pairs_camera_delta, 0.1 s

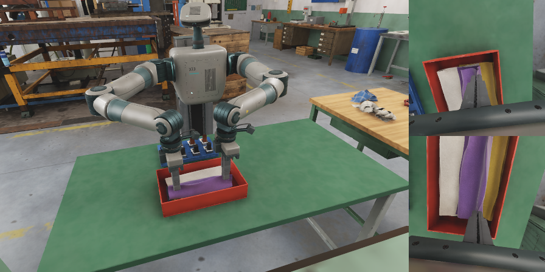R -101 183 825, 3 86 51, 27 48 -83, 2. L 81 151 868, 3 86 51, 27 49 -83, 2. Base. Camera 653, -3 -86 -51

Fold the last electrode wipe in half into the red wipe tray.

R: position x=+5 y=+20 z=-8 rotation rx=-0.3 ry=+0.0 rz=+0.0 grip=-1 | L: position x=+6 y=+20 z=-8 rotation rx=-0.2 ry=+0.0 rz=+0.0 grip=-1 | base forward=+0 left=+0 turn_left=+0.0
